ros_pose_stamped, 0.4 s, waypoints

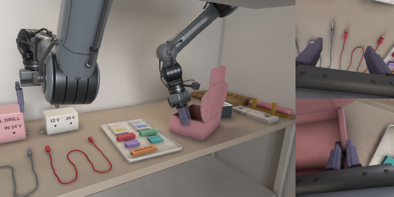R 374 -210 63, -34 -16 -93, -44 90 0, 13. L 542 295 155, 0 0 -100, -4 -100 0, 94. Base. Camera -241 382 380, 81 -53 -26, -54 -84 3
right_pose: {position: {x: 0.3739, y: -0.2096, z: 0.0628}, orientation: {x: 0.221, y: -0.956, z: 0.043, w: 0.187}}
right_gripper: {position: 0.0132}
left_pose: {position: {x: 0.5422, y: 0.2954, z: 0.1552}, orientation: {x: 1.000, y: -0.019, z: 0.002, w: 0.002}}
left_gripper: {position: 0.0940}
base: {forward: 0.0000, left: 0.0000, turn_left: 0.000}

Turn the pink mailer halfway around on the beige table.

right_pose: {position: {x: 0.3370, y: -0.2395, z: 0.0631}, orientation: {x: 0.435, y: -0.880, z: 0.083, w: 0.171}}
right_gripper: {position: 0.0102}
left_pose: {position: {x: 0.5422, y: 0.2951, z: 0.1551}, orientation: {x: 1.000, y: -0.019, z: 0.002, w: 0.002}}
base: {forward: 0.0001, left: 0.0001, turn_left: 0.000}
